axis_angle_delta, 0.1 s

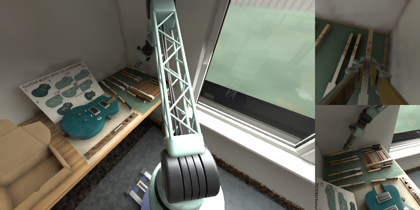R 894 -658 951, 62 2 -78, 7 -100 4, 14. Base. Camera 28 146 1577, 42 -56 -72, -80 -60 0

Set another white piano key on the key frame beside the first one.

position: -4.2 3.1 1.2; rotation: 0.67 0.51 -0.54 0.9; gripper: 0.0
base: 0.0 0.0 0.0
